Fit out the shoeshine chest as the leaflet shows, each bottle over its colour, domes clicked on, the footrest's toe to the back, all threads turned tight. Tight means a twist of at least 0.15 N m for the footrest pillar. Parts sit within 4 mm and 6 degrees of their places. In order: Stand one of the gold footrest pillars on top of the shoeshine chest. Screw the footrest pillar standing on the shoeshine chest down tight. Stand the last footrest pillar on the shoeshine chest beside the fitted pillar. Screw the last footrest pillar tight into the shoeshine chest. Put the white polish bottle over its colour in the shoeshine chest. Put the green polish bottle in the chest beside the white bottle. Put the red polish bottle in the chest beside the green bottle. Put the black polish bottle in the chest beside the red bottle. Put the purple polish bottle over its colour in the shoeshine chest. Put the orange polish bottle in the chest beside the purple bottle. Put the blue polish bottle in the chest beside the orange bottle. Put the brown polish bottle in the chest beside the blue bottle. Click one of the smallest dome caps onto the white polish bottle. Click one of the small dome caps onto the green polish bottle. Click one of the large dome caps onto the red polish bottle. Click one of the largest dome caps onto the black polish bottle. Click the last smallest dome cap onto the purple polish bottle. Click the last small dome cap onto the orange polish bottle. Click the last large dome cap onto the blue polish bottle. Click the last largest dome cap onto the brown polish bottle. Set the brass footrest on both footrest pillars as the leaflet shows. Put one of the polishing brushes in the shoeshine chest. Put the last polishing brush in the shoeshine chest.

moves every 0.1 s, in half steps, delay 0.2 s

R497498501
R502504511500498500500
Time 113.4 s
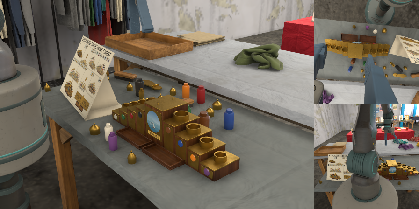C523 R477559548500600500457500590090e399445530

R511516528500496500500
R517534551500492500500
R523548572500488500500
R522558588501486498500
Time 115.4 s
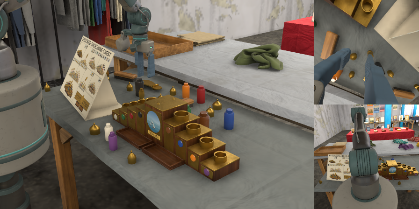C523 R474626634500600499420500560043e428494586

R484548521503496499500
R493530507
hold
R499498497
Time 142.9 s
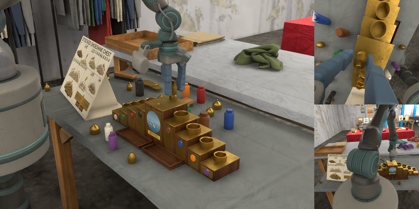C523 R505611544500600500432500427035e442476534

R510498504500406500464
R505496503498452499500
hold
hold
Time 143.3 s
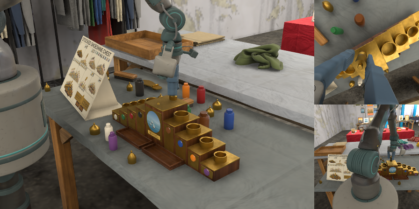C523 R507611544499600500491500400025e444477534

R495498504501528498500
R490500505501574498500
R488502507500610500500
R489502510500622500500
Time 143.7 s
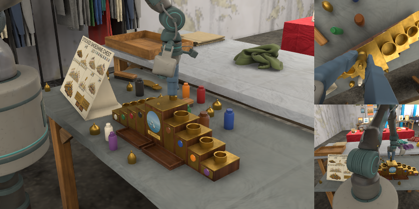C523 R506612544500600500468500405025e443477534

R490504512500622500500
R491504513500622500500
R494504513502622501500
R496504514502622501500
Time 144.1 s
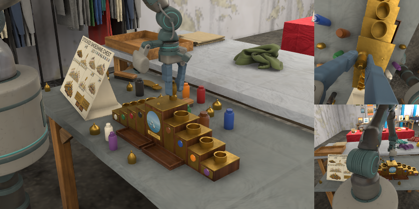C523 R504612546500600499407500464025e442476536

R499504513502624501500
R501504513503624499500
R504504512501622498500
R505504510501622498500
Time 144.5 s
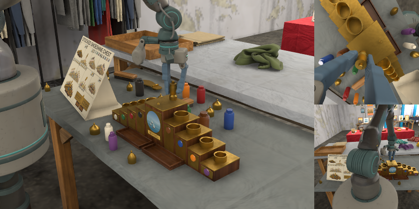C523 R505612549500600499414500550025e443477537

R507504507503622499500
R508504505503622499500
R508504503501622498500
R509504501501622498500
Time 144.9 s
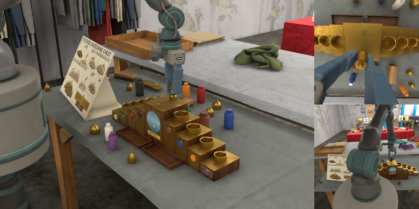C523 R507612550499600499484500599025e444478538

R508504498501624498500
R506504494501624498500
R504504493499622497500
R503504492499622497500
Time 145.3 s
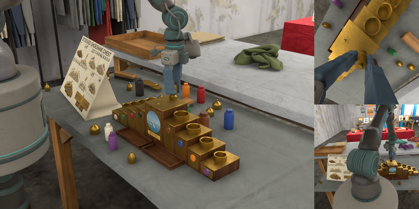C523 R510612549499600500566500575025e445479537

R499504490499624497500
R498504489498624499500
R495504490498624499500
R492504490498622499500
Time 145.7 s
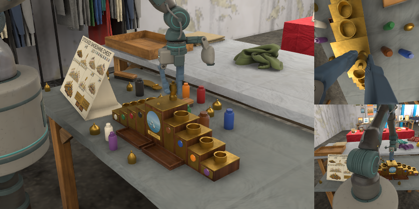C523 R510612547499600500600501496025e445480536

R490504494498622499500
R487504494498624499500
R489502498498598499500
R493502500497550501500
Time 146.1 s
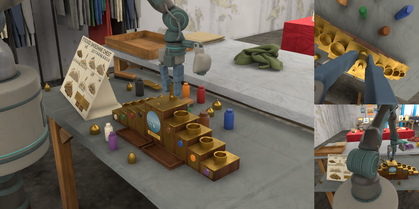C523 R509612545500600501560500420024e445478534

hold
hold
hold
R498502503498502499511
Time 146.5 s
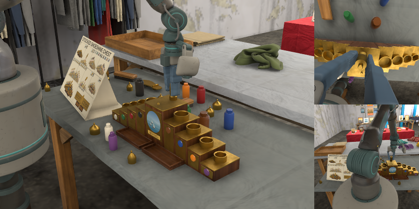C523 R508612544500600500542500409024e444478534

hold
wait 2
R496500502500500500500
hold
R498496503500474500500
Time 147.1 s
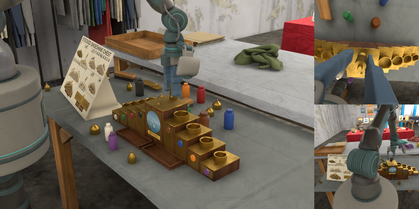C523 R509612544500600500541500409036e445478534

R505494503500428500500
R510492506500392500500
R510494511500380500500
R505496515500380500500
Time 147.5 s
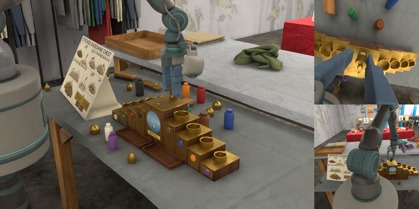C523 R510612545500600500570500428036e445479535

R499498516501380498500
R496498517501380498500
R494498517500380500500
R490498515500380500500
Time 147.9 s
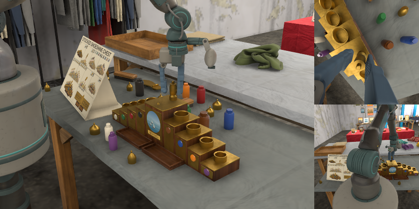C523 R511612548500600500600500509036e445480536

R487498513500378500500
R484496511500378500500
R483496508502380501500
R482496503502380501500
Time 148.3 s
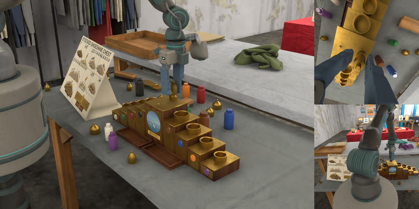C523 R509612551500600499556500583036e444479538

R482498498500380500500
R481498497500380500500
R483498494500380500500
R485498490500380500500
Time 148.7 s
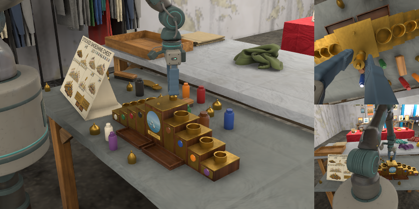C523 R506612551500600500471500596036e443477538

R487496487499380502500
R491496485499380502500
R494498484500380500500
R498498485500380500500
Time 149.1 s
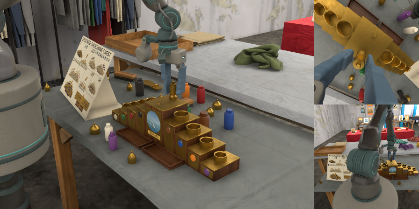C523 R504612549500600500408500538036e442476537

R501496484500380500500
R505496484500380500500
R509498487498380499500
R510498492498378499500
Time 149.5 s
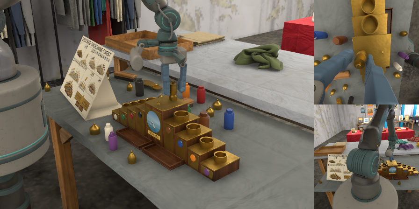C523 R504612546500600501412500453036e442476535

R513498499498378499500
R511498502500406500464
R505498503500454500500
hold
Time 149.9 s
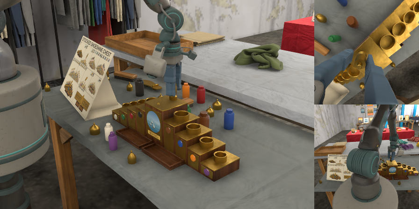C523 R507612544500600500480500402036e444477534

hold
R495498504500528500500
R491500504501574498500
R488502507501610498500
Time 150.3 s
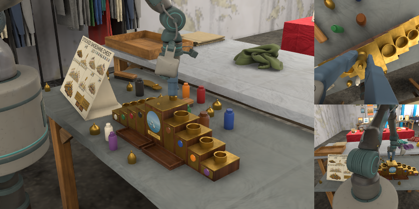C523 R507612544499600500489500401025e444477534

R487502509500622500500
R490504512500622500500
R491504513500622500500
R493504515502622501500
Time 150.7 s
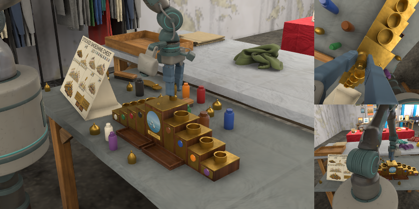C523 R505612545500600500423500436024e443476535

R496504514502622501500
R500504514502622501500
R501504513503622499500
R504504512503622499500
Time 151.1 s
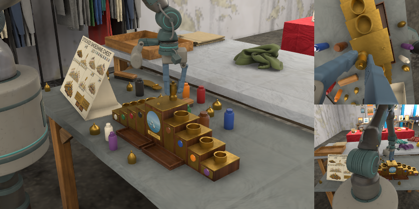C523 R504612548500600499402500519024e443477537

R505504510503622499500
R507504507501622498500
R508504505501622498500
R510502504501622498500
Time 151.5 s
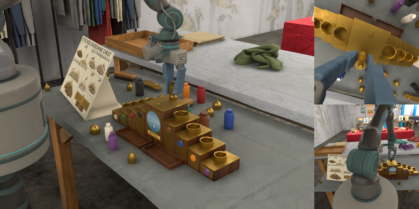C523 R506612550500600499453500588024e443478538

R510502499501622498500
R509502496501622498500
R508504495501622498500
R505504492499622497500
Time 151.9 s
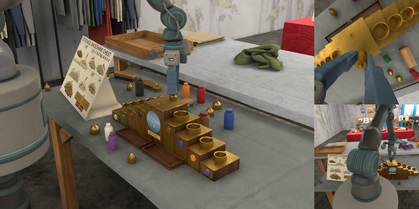C523 R509612550499600500538500592024e445479537

R504504490499622497500
R500504488498624499500
R498504489498624499500
R495504490498622499500
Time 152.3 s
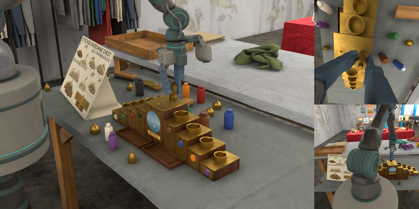C523 R510612548499600500596500529024e445480536

R492504490498622499500
R489504491498624499500
R488502492498624499500
R489502495498596499500
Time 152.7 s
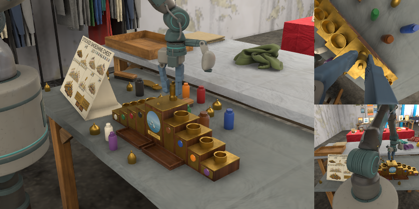C523 R510612545500600501583500444024e445479535

R493502500498548499500
hold
hold
R496502502499502502511
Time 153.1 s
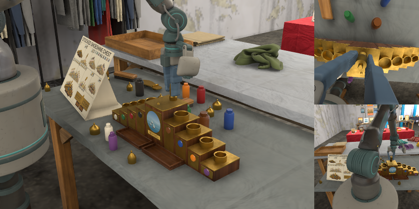C523 R509612544500600501542500409024e445478534

hold
hold
R496500502498500499500
R496498502498492499500
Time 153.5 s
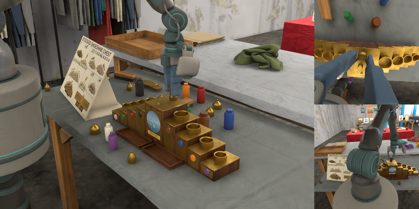C523 R509612544499600500541500409036e445479534

R502496504500452500500
R510494504500408500500
R511494509500384500500
R506496513500380500500
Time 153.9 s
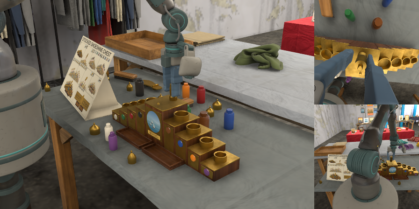C523 R510612545500600500562500421036e445479535

R502496515500380500500
R499496516501382498500
R495498516503382499500
R492498516502380501500
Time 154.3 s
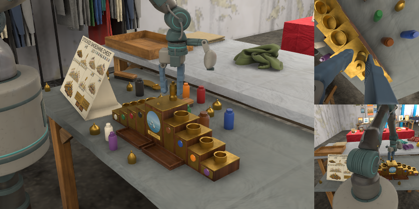C523 R511612547500600499600500497035e445480536

R489498514500380500500
R487496513500380500500
R483496508500382500500
R482498505500382500500
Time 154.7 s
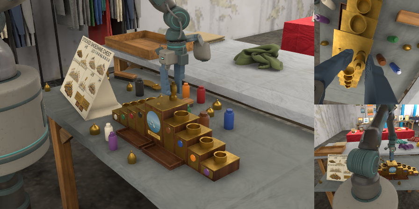C523 R510612550500600500566500575036e445479538

R482498498500380500500
R485496493502388501464
R490496494502430501500
R495498497500474500500
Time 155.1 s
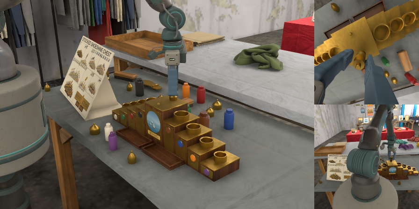C523 R507612551500600500485500599036e443478538

hold
R497498501500510500500
R502500501500550500500
R506502502500594500500
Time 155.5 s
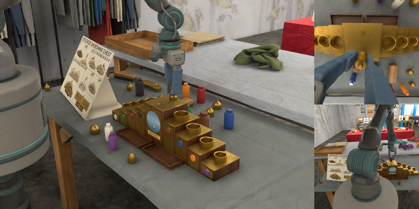C523 R506612550500600500465500594025e443477537

R509504501500616500500
R508504498500620500500
R508504495500620500500
R507504493500620500500
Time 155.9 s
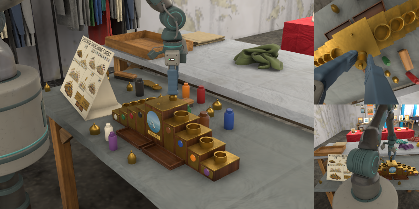C523 R508612550500600500530500595025e444479537

R504504490500620500500
R502504489500620500500
R499504490500620500500
R496504488498622499500
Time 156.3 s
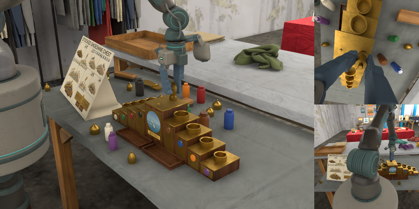C523 R510612548500600500593500538025e445480536

R493504488498622499500
R490504489500622500500
R486504489500624500500
R483502489500616500500
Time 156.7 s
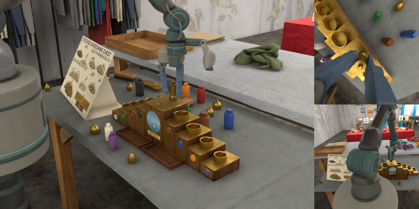C523 R511612546500600500589500454025e445479535

R485502493499574502500
R488502497499530502500
hold
hold
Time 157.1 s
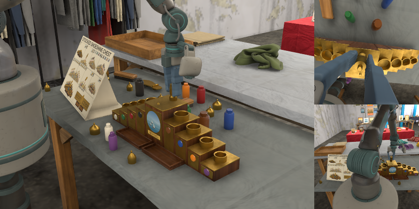C523 R509612545500600501543500410025e445479534

R493500500498502499512
hold
hold
hold
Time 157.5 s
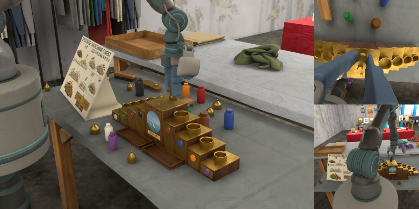C523 R509612545500600501542500409025e445478534

hold
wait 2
R497494501
R499486497
R499456497
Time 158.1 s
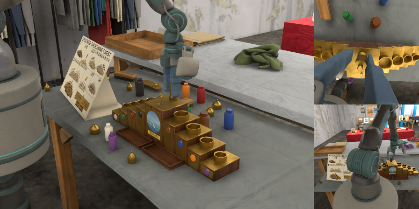C523 R509613544500600500541500409037e445478534

R496426502500498500500
R483408523499494502500
R469406544497490501500
R452424571496484500500
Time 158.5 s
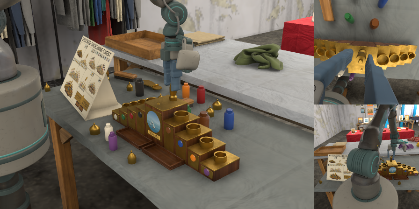C523 R508602544500600500542500409037e438471534

R437446590494478501500
R431464603495476504500
R430472605496476502506
R429476604496474502500
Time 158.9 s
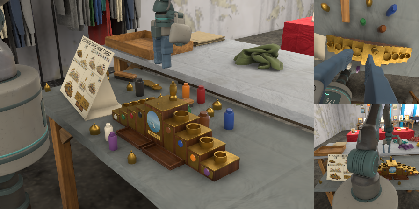C523 R498588560500600497553497415037e427463542

R428476606496474502500
R428480606495476504500
R428482606495476504500
R429484607498474503500
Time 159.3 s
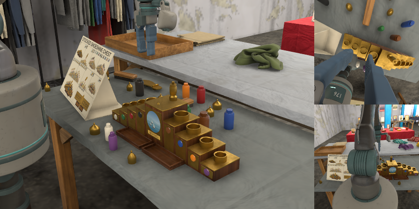C523 R484583583500600493568495427037e418460553

R430484605498474503500
R429486604497476505500
R429488604497476505500
R429490604497474505500
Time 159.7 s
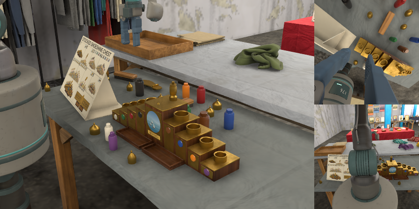C523 R470580605500599489580494441043e411460564

R429490604497474505500
R429490604497476505500
R429490604497476505500
R428494601497476505500
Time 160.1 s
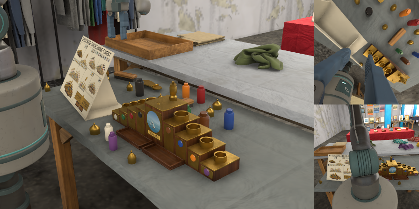C523 R455578628499599485590494457043e405464576

R428494601498476506500
R430496602498476506500
R431498601497476505500
R438502589497478505500
